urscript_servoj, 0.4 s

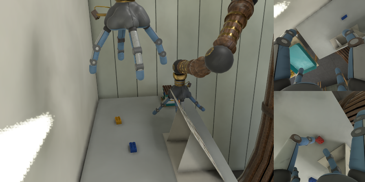R joints -46 65 134 126 138 75 4, 360 -368 67, 1 -1 -100, 19 98 -1, 47, tips 0 -34 179, 143 0 161, 0 32 179, -145 0 159. L joints 32 98 -83 82 97 -98 141, 773 154 551, 0 0 -100, 0 -100 0, 195, tips 0 110 179, 110 0 179, 0 -110 179, -110 0 179. Torso joints 485. Camera 964 912 769, -25 -90 -37, -96 28 -5
servoj([-0.8085, 1.1389, 2.3440, 2.2044, 2.4131, 1.3004, 0.0702]) # right
rq_move(194) # right
set_thumb([0.000, -0.034, 0.179]) # right
set_index([0.143, 0.000, 0.161]) # right
set_middle([0.000, 0.032, 0.179]) # right
set_ring([-0.145, 0.000, 0.159]) # right
servoj([0.5609, 1.7152, -1.4436, 1.4256, 1.6950, -1.7157, 2.4539]) # left
rq_move(0) # left
set_thumb([0.000, 0.110, 0.179]) # left
set_index([0.110, 0.000, 0.179]) # left
set_middle([0.000, -0.110, 0.179]) # left
set_ring([-0.110, 0.000, 0.179]) # left
set_torso([0.485])

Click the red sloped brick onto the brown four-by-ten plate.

servoj([-0.8179, 1.1337, 2.3510, 2.1938, 2.4189, 1.2913, 0.0645]) # right
set_thumb([0.000, -0.033, 0.179]) # right
set_index([0.146, 0.000, 0.157]) # right
set_middle([0.000, 0.033, 0.179]) # right
set_ring([-0.146, 0.000, 0.157]) # right
